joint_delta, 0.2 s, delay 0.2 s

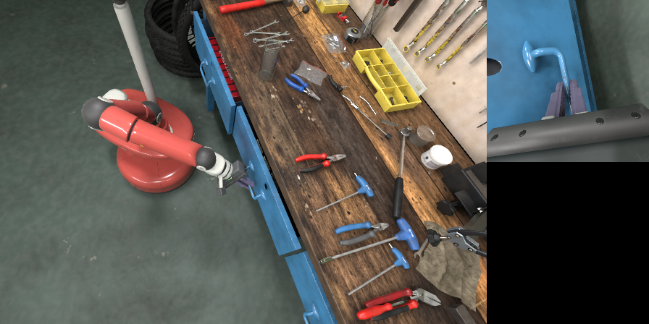R joints -96 -37 -95 107 -35 22 -115, 627 -132 60, 76 19 -63, -48 -49 -73, 10. Torso joints 129. Camera 653 -478 930, -9 44 -90, 90 43 12

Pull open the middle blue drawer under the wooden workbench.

R578475553523501517470490
